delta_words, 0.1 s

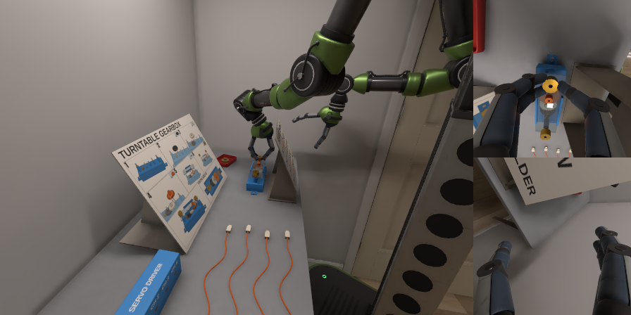R 311 271 921, -63 71 31, -63 -71 32, 126, tips 0 -75 146, 12 74 147, -12 74 147. L 105 359 853, 0 100 1, 98 1 -20, 14, tips 0 16 145, 12 -16 146, -12 -15 146. Base. Camera 443, 0 39 92, 100 -1 0

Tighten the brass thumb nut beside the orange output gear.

R right 0t500500500 L right 0 tipnear 1 cw 29 close 13t500488495i500511496m500511496 B500500500
